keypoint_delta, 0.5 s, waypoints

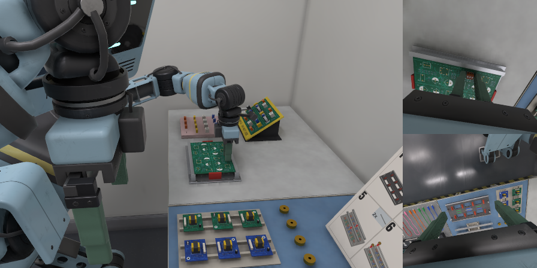R -99 223 250, 0 100 0, -10 0 100, 110. L 90 524 845, 1 100 0, 10 0 -100, 21. Base. Camera 570, 0 47 88, 100 -1 0

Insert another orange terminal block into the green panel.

L491473516 B500500500
